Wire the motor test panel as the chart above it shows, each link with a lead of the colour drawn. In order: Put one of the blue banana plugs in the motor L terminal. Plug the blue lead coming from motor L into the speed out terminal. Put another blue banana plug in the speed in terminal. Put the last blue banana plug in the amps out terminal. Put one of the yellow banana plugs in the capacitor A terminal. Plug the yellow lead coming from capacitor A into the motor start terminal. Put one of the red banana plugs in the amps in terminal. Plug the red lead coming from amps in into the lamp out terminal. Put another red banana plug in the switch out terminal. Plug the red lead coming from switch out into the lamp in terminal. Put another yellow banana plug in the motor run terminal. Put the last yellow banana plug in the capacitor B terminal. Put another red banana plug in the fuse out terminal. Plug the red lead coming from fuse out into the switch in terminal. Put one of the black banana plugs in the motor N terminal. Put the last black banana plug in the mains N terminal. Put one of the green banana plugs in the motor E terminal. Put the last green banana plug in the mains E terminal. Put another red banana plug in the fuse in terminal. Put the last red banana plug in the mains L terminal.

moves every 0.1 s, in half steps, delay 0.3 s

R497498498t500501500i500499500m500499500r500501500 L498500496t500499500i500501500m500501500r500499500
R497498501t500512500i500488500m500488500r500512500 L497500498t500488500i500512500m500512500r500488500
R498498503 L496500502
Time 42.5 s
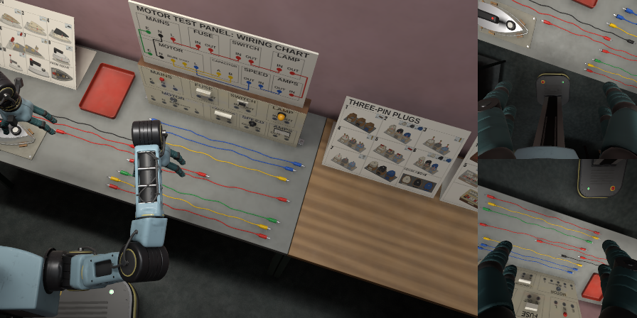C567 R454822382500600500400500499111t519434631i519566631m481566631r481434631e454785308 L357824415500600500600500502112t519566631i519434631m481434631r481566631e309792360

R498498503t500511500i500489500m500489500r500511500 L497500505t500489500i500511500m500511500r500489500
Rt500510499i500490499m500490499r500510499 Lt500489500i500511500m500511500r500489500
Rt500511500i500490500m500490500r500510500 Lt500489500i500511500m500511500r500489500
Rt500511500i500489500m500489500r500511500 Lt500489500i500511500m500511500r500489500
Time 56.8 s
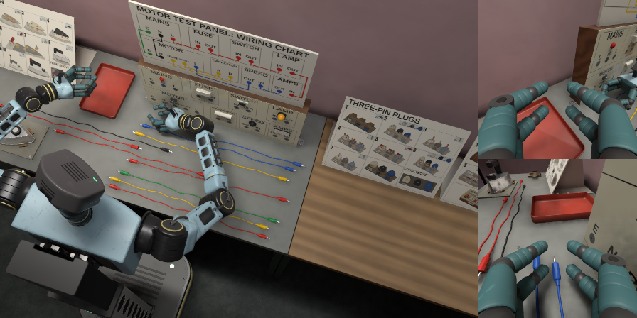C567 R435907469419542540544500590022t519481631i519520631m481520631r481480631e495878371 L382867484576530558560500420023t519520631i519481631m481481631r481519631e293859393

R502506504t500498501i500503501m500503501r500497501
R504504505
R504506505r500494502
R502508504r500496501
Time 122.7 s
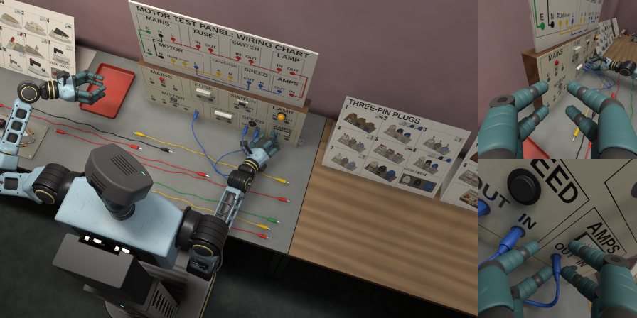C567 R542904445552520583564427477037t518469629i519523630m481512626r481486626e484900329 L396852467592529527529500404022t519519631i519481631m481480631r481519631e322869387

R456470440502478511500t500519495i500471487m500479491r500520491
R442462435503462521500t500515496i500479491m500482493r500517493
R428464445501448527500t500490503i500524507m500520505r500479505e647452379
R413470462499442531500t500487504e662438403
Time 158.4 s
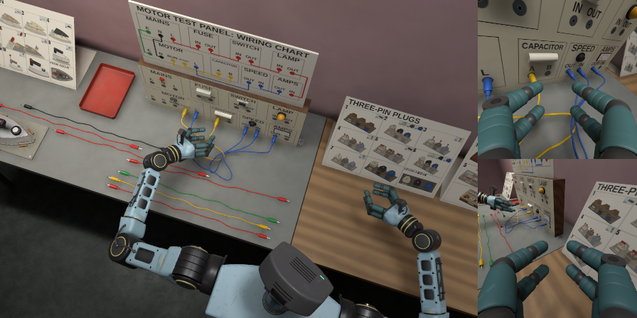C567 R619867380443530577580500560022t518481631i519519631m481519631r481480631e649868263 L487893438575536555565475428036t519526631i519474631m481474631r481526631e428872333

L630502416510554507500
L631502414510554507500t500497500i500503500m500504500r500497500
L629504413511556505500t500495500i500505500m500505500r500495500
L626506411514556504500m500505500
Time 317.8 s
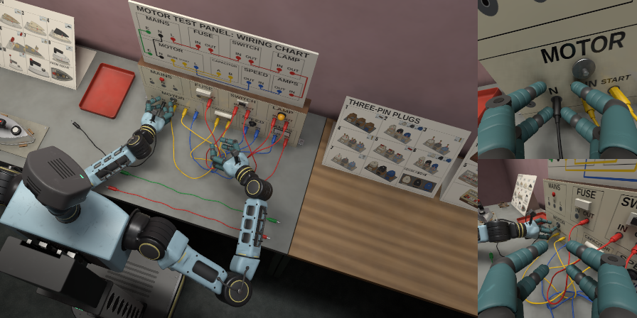C567 R496867419443529577580500559022t518481631i519519631m481520631r481480631e507864304 L442903478528528592591521466031t519525631i519478630m481488627r481512627e361896387

Li500495501m500497501r500502501
L496498495i500498500m500495502r500504501
L496498492i500501500m500492504r500506503
L492492480m500490504r500508503
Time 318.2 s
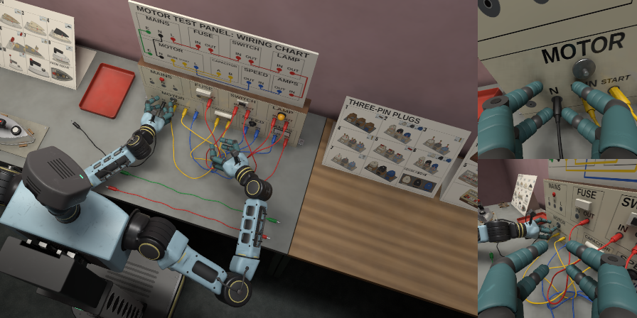C567 R496867419443529577580500559022t518481631i519519631m481520631r481480631e507864304 L441902478528528592591521466037t519526631i519473631m481487626r481514626e361896387

L484482463m500491504r500509504
L465458441498504496500m500494502r500507503e462516467
L444434429497508493500i500501500r500505502e439520462
L416418445494514487500e415518473
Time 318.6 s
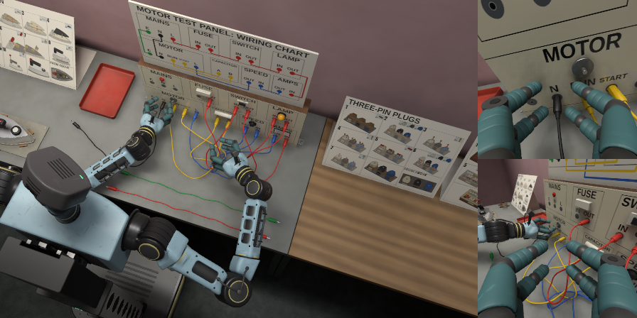C567 R496867419443529577580500559022t519481631i519519631m481520631r481480631e507864304 L441902476528528592591521465037t519526631i519473631m481479629r481520629e360896386

L397412475492518483500e401510494
L382416511492520483500r500501500e389500520
L375422537492520483500t500495500i500505500m500505500r500494500e383486543
L372430560493518486500e380474555
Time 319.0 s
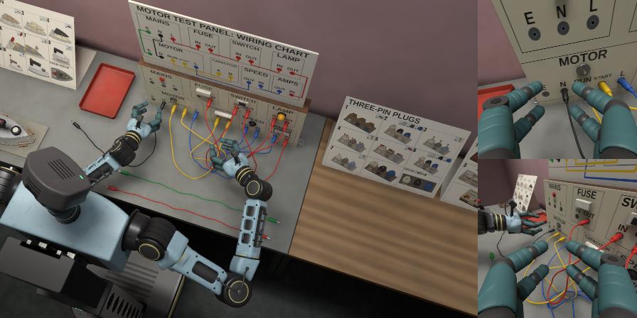C567 R496867418443529577580500559022t519481631i519519631m481520631r481480631e507864304 L431891465535529589590515460036t519526631i519474631m481475631r481525631e351899380

L372436571494514487500t500495500i500505500e381460558
L372442578497512491500t500497499i500505499m500504499r500495499
L374446582497508493500t500489496i500517494m500516495r500484494
L385452580t500496499i500507498m500506499r500493498
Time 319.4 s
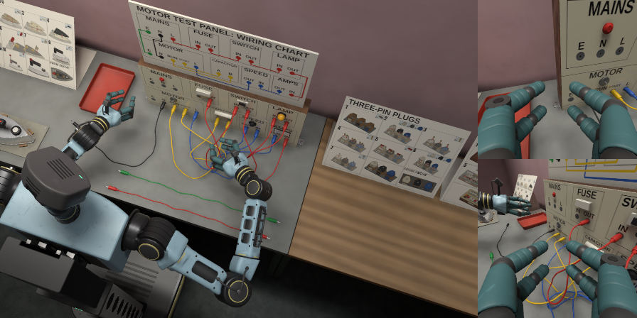C567 R496867419443529577580500559022t519481631i519519631m481520631r481480631e507864304 L410879472548530583586504449029t519522631i519477631m481478631r481521631e331898385

L399460573t500491498i500513496m500513496r500487495
L423470555t500505503i500493503m500493503r500508503
L447480537t500505502i500492503e463468516
L472488517
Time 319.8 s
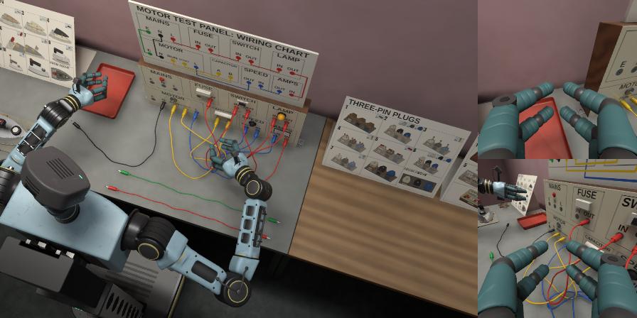C567 R496867419443529577580500559022t519481631i519519631m481520631r481480631e507864304 L389870486553530580583500445011t519515629i519488628m481488629r481511628e312889394

Lm500495501
L496498499
hold
Lr500501500
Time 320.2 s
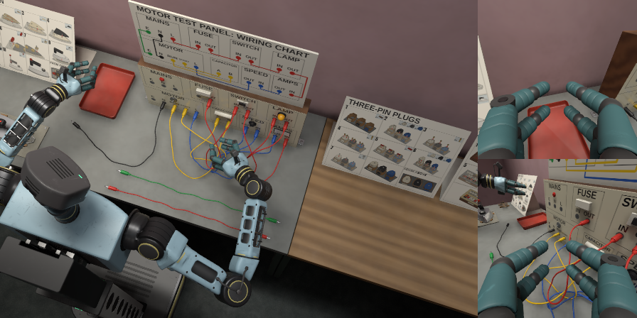C567 R496867419443529577580500559022t519481631i519519631m481520631r481480631e507864304 L381867492553529580583500445021t519519631i519482631m481482631r481518631e304883397

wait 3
L499500497
hold
hold
L498500499 B500504500
B500517500
B500532500
B500541500
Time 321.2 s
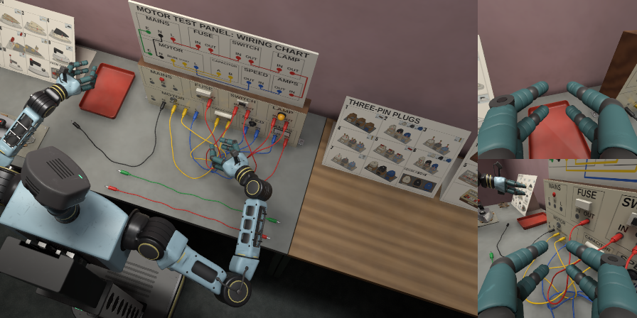C567 R496867419443529577580500559022t518481631i519519631m481520631r481480631e507864304 L381867492552530580584500445023t519519631i519481631m481481631r481520631e304882397

B499538500
B499525500
hold
hold
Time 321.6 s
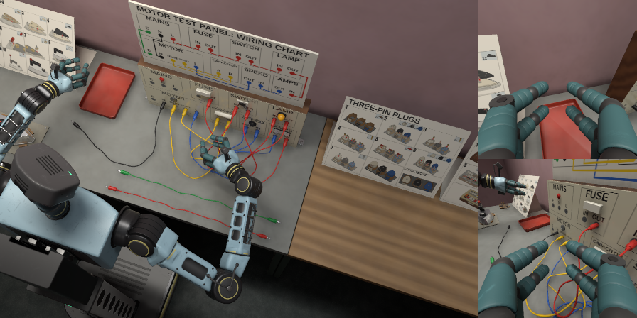C567 R485867422443529577580500559022t519481631i519519631m481520631r481480631e497864307 L370867496552530580584500445023t519519631i519481631m481481631r481520631e293882400

L513496494
hold
hold
hold
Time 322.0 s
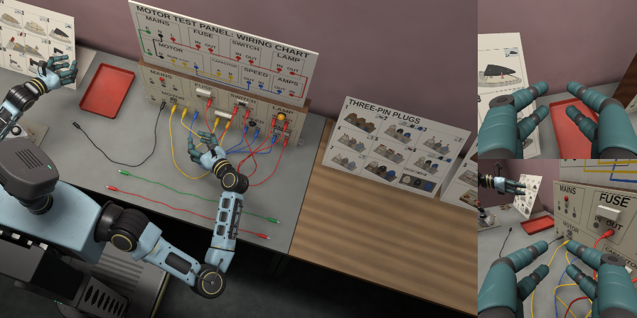C567 R478866424443530577581500559022t519481631i519519631m481520631r481480631e490864309 L363867498553529580584500445023t519519631i519481631m481481631r481520631e288883403

hold
hold
hold
hold
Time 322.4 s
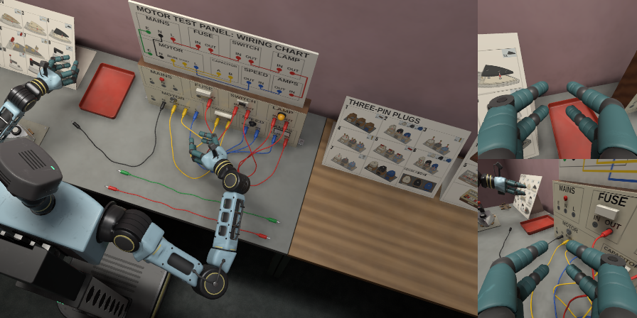C567 R479867424443530577580500559022t518481631i519519631m481520631r481480631e490864309 L364867497552529580584500445023t519519631i519481631m481481631r481520631e288882402

hold
R482508505
R465520513
R430538526
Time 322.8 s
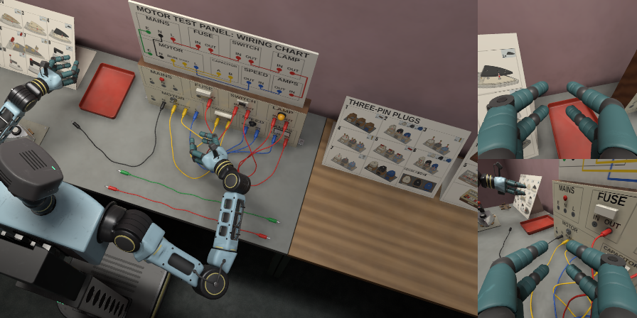C567 R479867424443529577580500559022t518481631i519519631m481520631r481480631e490864309 L364867497552530580584500445023t519519631i519481631m481481631r481520631e288882402

R399550537
R372556545e524486533
R358554548498498499500e537476553
R351550548498496499500e538482573
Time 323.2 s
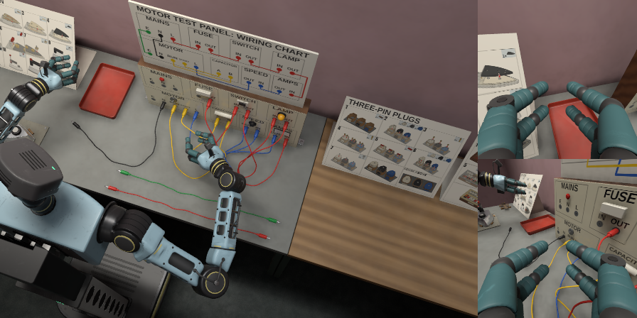C567 R474870426443529577580500559022t519481631i519519631m481520631r481480631e491864309 L364867497552530580584500445023t519519631i519481631m481481631r481520631e288882402

R350546545497494498500e521514588
R349538544498494496500e489560593
R344532544498492496500e452600595
R342526544496492495500
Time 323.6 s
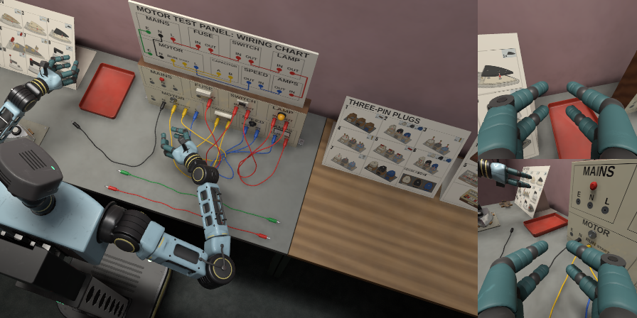C567 R451880435442530576580500560022t518481631i519519631m481520631r481480631e496862318 L364867497552530580584500445023t519519631i519481631m481481631r481520631e288883403

R341526546496492495500
R341524546494490494500
R341522546494490494500
R342522544494490494500
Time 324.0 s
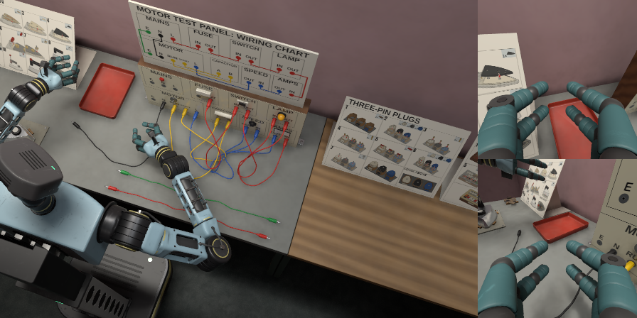C567 R425887443440533573577500564022t519481631i519519631m481520631r481480631e490876334 L364867497552530580584500445023t519519631i519481631m481481631r481520631e288883403

R341524541494490494500
R341528541494490494500
R347534540494490494500
R363544537496490495500
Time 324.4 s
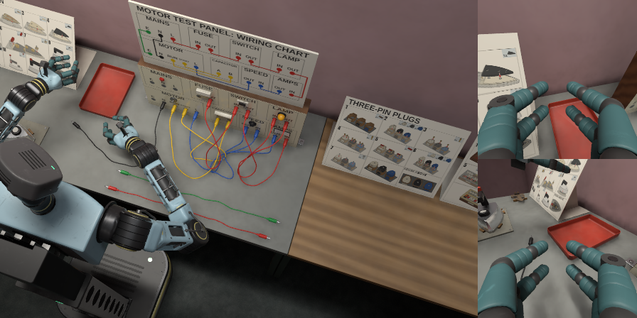C567 R397891451437537568573500568022t519481631i519519631m481520631r481480631e471890350 L364867497552530580584500445023t519519631i519481631m481481631r481520631e288883402

R386552531496492495500e420494553
R425550520e446494534
R457544510
R483526503
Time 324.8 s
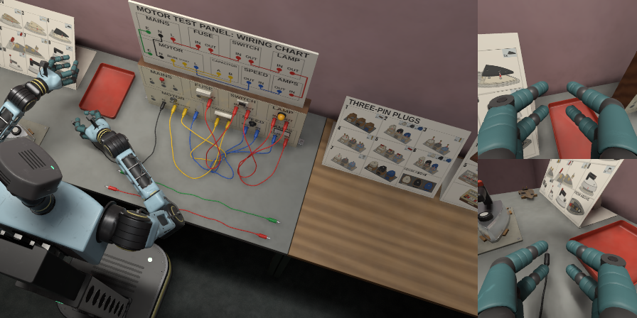C567 R374896458434540564570500572022t519481631i519519631m481520631r481480631e451894364 L364867497552530580584500445023t519519631i519481631m481481631r481520631e288883402

hold
hold
hold
R501500498
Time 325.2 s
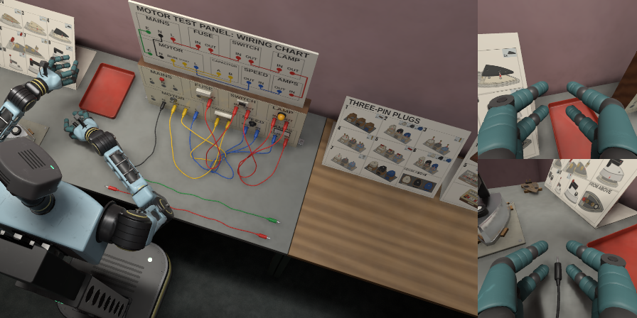C567 R360905461433542561568499574022t518481631i519519631m481520631r481480631e444893368 L364867497552530580584500445023t519519631i519481631m481481631r481520631e288883402

R501502498
R500510500499498502500t500506498i500490497m500490497r500510497
R502518501t500502500i500498500m500497500r500503500
R502528501t500509497i500486495m500485495r500515495
R503532499502498501500t500498501i500502501m500502501r500498501
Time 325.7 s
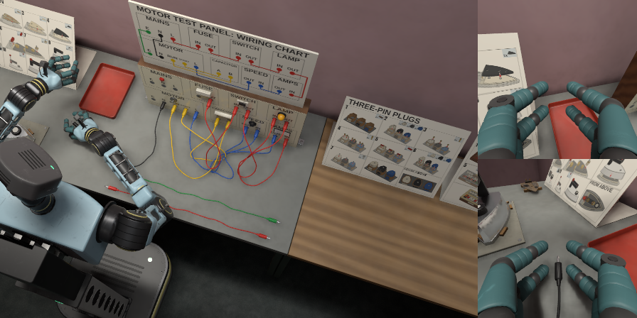C567 R360906462433543561568499574022t519481631i519519631m481520631r481480631e444893368 L364867497552529580584500445023t519519631i519481631m481481631r481520631e288883402

R503528499t500498501
R503520499t500496502
hold
Ri500502501
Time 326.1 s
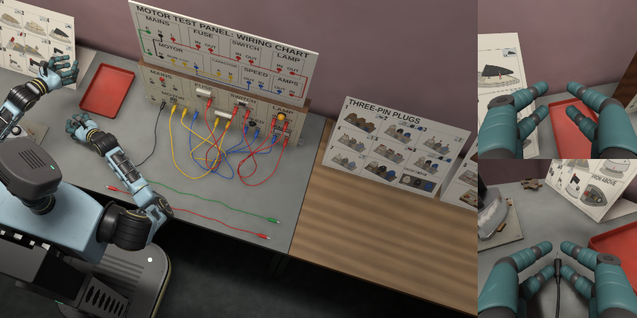C567 R360910462433542560567500574009t519486629i519511629m481511629r481489629e444893368 L364867498552530580584500445023t519519631i519481631m481481631r481520631e288883402

hold
Rt500505500i500496501m500496501r500504501
hold
Rt500505500i500495500
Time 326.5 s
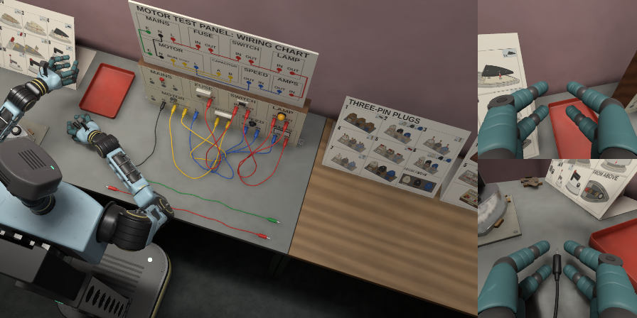C567 R360913462432542560566500575017t518483631i519516631m481516631r481484631e444893368 L364867497552529580584500445023t519519631i519481631m481481631r481520631e288882402

Rt500505500i500494500m500494500r500506500
Rt500505500i500494500m500493500r500507500
Rt500505500i500494500m500498499r500502499
Rt500505500i500494500
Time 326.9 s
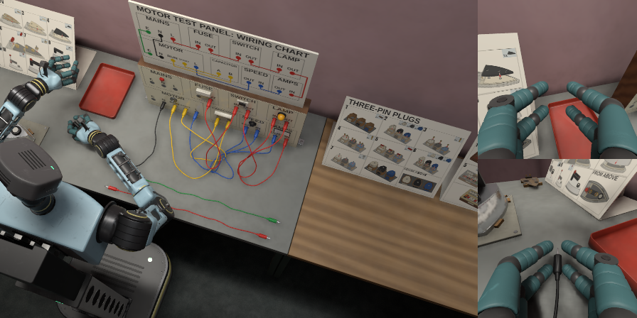C567 R360913462432542560566500575008t518488631i519512631m481514632r481486632e444893368 L364867497552529580584500445023t519519631i519481631m481481631r481520631e288883402

Rt500503498i500494497m500490496r500510496
Rt500502498i500496497m500491497r500509497
Rt500500499i500499498m500493498r500507498
Rt500498500i500503500m500496499r500503499
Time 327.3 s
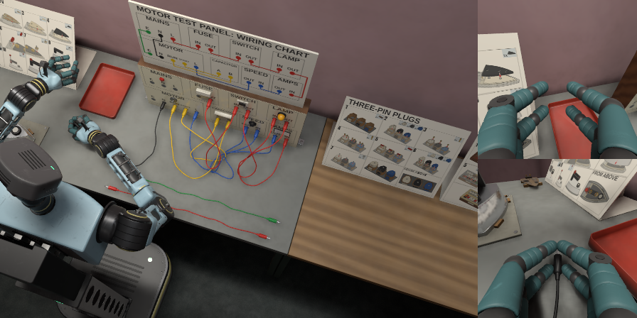C567 R360913462432542560566500575000t518493632i519507632m481513632r481487632e444893368 L364867497552529580584500445023t519519631i519481631m481481631r481520631e288883402

Rm500497499r500502499
Ri500503500m500496499r500503499
Ri500502500
Rm500495499r500504499
Rt500499500m500494498
Rr500505498
Rm500493498r500506498
R502496497
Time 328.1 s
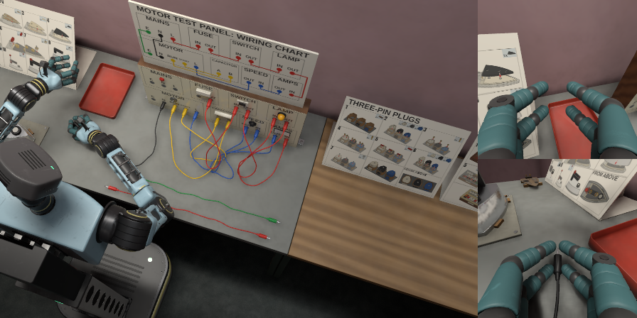C567 R360913462432542560566500575003t518490631i519510631m481513632r481487632e444893368 L364867497552529580584500445023t519519631i519481631m481481631r481520631e288883402

R502482497m500492497r500507497
R509460497503504499500
R520434494507512497500m500491496r500508497
R537422491511520495500
R549420487514528493500r500509497
R561426487517532489500m500491496r500510497
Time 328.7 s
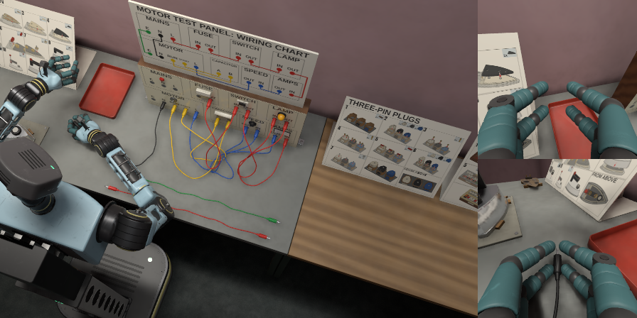C567 R361910462432542561567500574003t518490631i519510631m481512632r481488632e444893368 L364867498552530580584500445023t519519631i519481631m481481631r481520631e288883402

R568432487518536488500m500490496e488516453
R573438488516536487500r500511496
R577444488516538487500
R578448487514538485500m500489496r500512495
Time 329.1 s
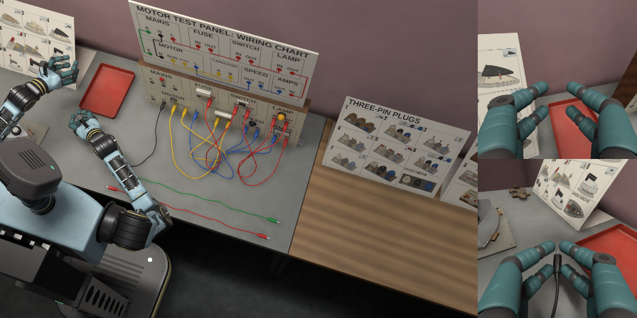C567 R368897461443540572576492564003t518490631i519510631m481512632r481487632e443896361 L364867497553529580584500445023t519519631i519481631m481481631r481520631e288882402

R580452488515538484500
R580454488514536483500m500488496r500513495
R580458491512536482500e487506480
R582460492510538481500m500487495r500513495e490504486
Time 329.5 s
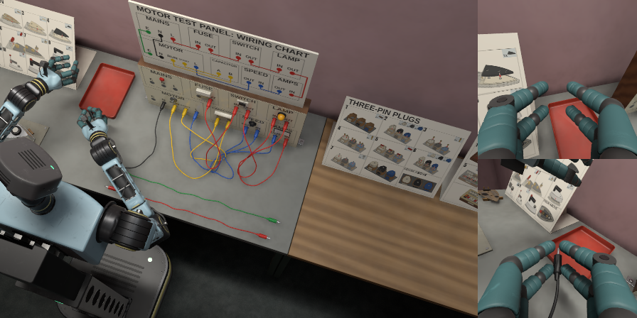C567 R381887459463536586587480546003t518490631i519510631m481512632r481488632e441898354 L364867497553529580584500445023t519519631i519481631m481481631r481520631e288882402

R584462493510538481500
R584464493510538481500r500514494
R584466496509538479500m500486494
R585468498506538480500r500515494
